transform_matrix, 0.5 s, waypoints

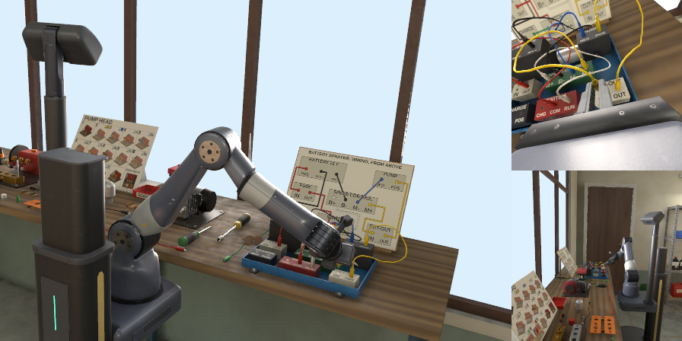R 294 -520 87, 82 -1 -57, -1 -100 0, 10. Base. Camera -975 -823 674, 88 40 -26, 43 -90 7
matrix: 0.570 -0.011 0.822 0.294 -0.010 -1.000 -0.006 -0.520 0.822 -0.004 -0.570 0.087; gripper: 0.010
base: 0.000 0.000 0.000

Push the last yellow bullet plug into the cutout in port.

matrix: 0.570 -0.011 0.822 0.296 -0.010 -1.000 -0.006 -0.521 0.822 -0.005 -0.570 0.069; gripper: 0.000
